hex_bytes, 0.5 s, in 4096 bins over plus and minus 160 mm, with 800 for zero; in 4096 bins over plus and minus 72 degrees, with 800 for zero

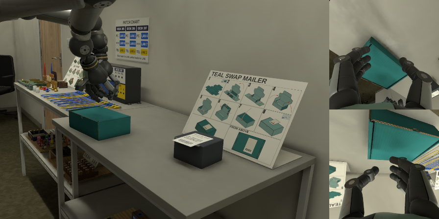R -222 204 1082, 22 81 55, -90 -6 44, 25, tips 0 -22 144, 23 21 146, 0 21 146, -23 20 146. L -256 228 1257, 12 99 -2, 99 -12 -10, 68, tips 0 46 145, 23 -40 147, 0 -40 147, -23 -40 147. Base. Camera 367, 1 22 97, 100 -4 0

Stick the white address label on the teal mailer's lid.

89449A73970E6A6D52CB28007D781D80081080E80080380E80081180E71F7516D48C184B3379428007BD800800858800800857801800857801800800800
